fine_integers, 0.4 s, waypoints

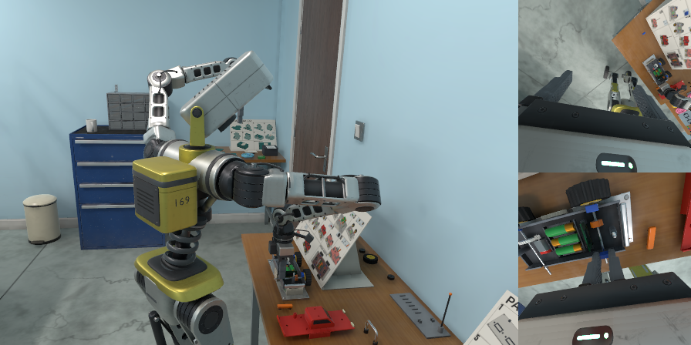R 276 -140 66, 0 -1 -100, -58 -82 0, 15. L 420 312 519, 0 0 -100, 0 -100 0, 110. Base. Camera -558 -862 721, 68 69 -27, 72 -69 4
27574,-13954,6608,29900,-9461,34,1477,41961,31217,51875,31415,5,10,11000,0,0,0

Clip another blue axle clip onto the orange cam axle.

27553,-14035,5839,29899,-9463,25,0,41994,31210,51833,31415,1,3,11000,3,-12,-1
